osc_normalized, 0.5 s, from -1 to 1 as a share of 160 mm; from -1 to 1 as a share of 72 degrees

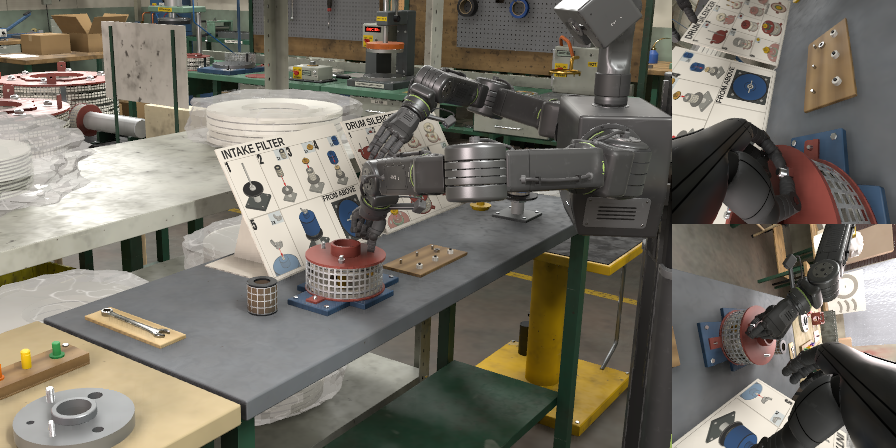R 491 -125 231, 53 -8 -84, 16 99 0, 72, tips 13 -3 104, 18 82 105, 4 81 105, -11 82 102, -23 82 89. L 508 59 82, 18 4 -98, -15 99 1, 1, tips 15 -30 90, 16 -52 91, 6 -37 56, -8 -34 50, -17 -33 45. Base. Camera 387 1690 614, 11 -95 -28, -99 -12 1

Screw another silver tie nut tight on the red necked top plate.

[-0.002, 0.000, 0.001, 0.000, 0.000, 0.000, -0.79, 0.000, 0.000, 0.000, 0.000, 0.000, 0.000, 0.000, 0.000, 0.000, 0.000, 0.000, 0.000, 0.000, 0.000, 0.000, -0.017, 0.010, 0.001, 0.001, -0.004, 0.708, 0.90, 0.002, 0.008, 0.001, -0.004, -0.017, 0.005, 0.000, 0.000, 0.024, 0.001, 0.000, 0.027, -0.002, 0.000, 0.024, 0.000, 0.000, 0.000]
